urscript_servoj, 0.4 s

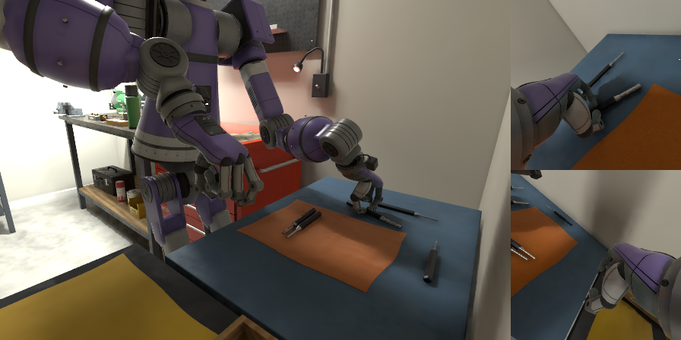R joints 85 76 -103 132 32 -54 70, 373 -241 987, 1 0 -100, 99 12 1, 26, tips 16 18 107, 16 76 107, 6 43 75, -10 40 66. L joints 33 2 -28 80 -24 -105 93, 463 156 860, 0 0 -100, -28 -96 1, 1, tips 18 -34 106, 20 -56 108, 6 -44 64, -10 -42 57. Torso joints 534. Base. Camera 656 -509 1156, -61 74 -28, 77 64 1
servoj([1.4836, 1.3250, -1.8018, 2.3024, 0.5659, -0.9491, 1.2152]) # right
rq_move(186) # right
set_thumb([0.016, 0.018, 0.107]) # right
set_index([0.016, 0.076, 0.107]) # right
set_middle([0.006, 0.043, 0.075]) # right
set_ring([-0.010, 0.040, 0.066]) # right
servoj([0.5764, 0.0343, -0.4926, 1.3907, -0.4238, -1.8344, 1.6191]) # left
rq_move(253) # left
set_thumb([0.018, -0.034, 0.106]) # left
set_index([0.020, -0.056, 0.108]) # left
set_middle([0.006, -0.044, 0.064]) # left
set_ring([-0.010, -0.042, 0.057]) # left
set_torso([0.534])
set_base([0.000, 0.000, 0.0000])

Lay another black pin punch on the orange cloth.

rq_move(184) # right
set_ring([-0.010, 0.040, 0.065]) # right
servoj([0.5842, 0.0531, -0.4991, 1.5450, -0.4014, -1.9293, 1.4945]) # left
rq_move(255) # left
set_thumb([0.019, -0.042, 0.102]) # left
set_index([0.021, -0.047, 0.103]) # left
set_middle([0.006, -0.045, 0.063]) # left
